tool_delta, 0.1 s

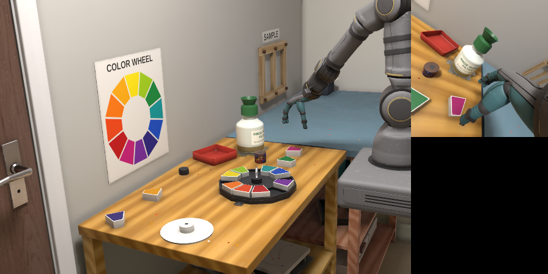R 274 440 1569, -8 100 -2, -59 -3 80, 77, tips 12 -6 105, 18 84 106, 3 84 106. Base. Camera 552, -2 29 96, 100 6 0

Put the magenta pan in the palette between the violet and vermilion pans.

R500501508501496479501t500500500i500500500m500500500 B500500500
